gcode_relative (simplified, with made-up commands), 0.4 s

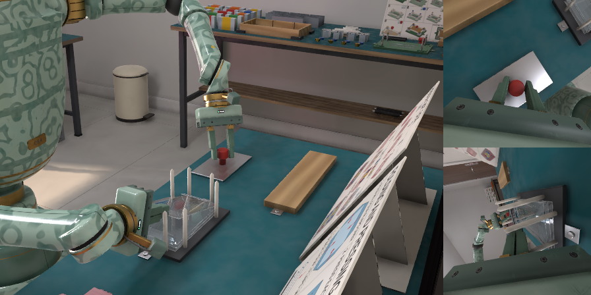R 549 -112 72, 8 95 -31, -2 -31 -95, 1. L 521 247 36, 27 -32 -91, -77 -64 0, 33. Base. Camera 983 -849 583, -36 84 -41, 92 40 2

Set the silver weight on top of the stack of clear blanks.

T1 G91 G1 X0.7 Y0.0 Z-0.6 A0.0 B0.0 C0.0 S17.3
T2 G91 G1 X0.1 Y0.2 Z-0.7 A0.0 B0.0 C0.0 S19.1
